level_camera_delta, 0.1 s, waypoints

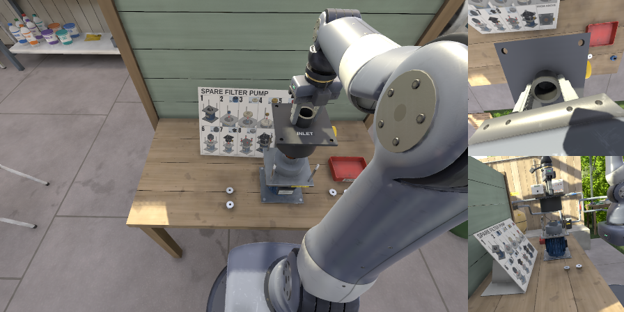R 194 412 429, -1 100 -1, 99 1 17, 49. Base. Camera 799, 0 81 59, 100 0 0

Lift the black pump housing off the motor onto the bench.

R432461513501500501490 B500500500
